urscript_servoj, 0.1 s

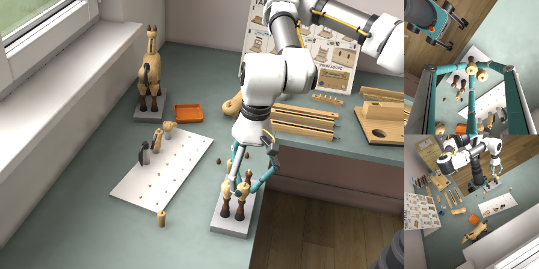R joints 107 28 -96 134 94 -81 97, 420 17 859, 0 3 -100, 99 14 1, 24, tips 0 -19 198, 16 9 198, -16 10 198. Torso joints 247. Base. Camera 366 727 1535, 17 -78 -60, -97 -25 5
servoj([1.8760, 0.4956, -1.6809, 2.3342, 1.6469, -1.4187, 1.6903])
rq_move(219)
set_thumb([0.000, -0.019, 0.198])
set_index([0.016, 0.009, 0.198])
set_middle([-0.016, 0.010, 0.198])
set_torso([0.247])
set_base([0.000, 0.000, 0.0000])

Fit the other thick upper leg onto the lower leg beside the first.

servoj([1.8599, 0.4909, -1.6970, 2.3314, 1.6219, -1.4109, 1.6932])
rq_move(241)
set_thumb([0.000, 0.001, 0.191])
set_index([-0.012, -0.007, 0.186])
set_middle([0.012, -0.007, 0.185])
set_base([0.000, 0.000, -0.0003])
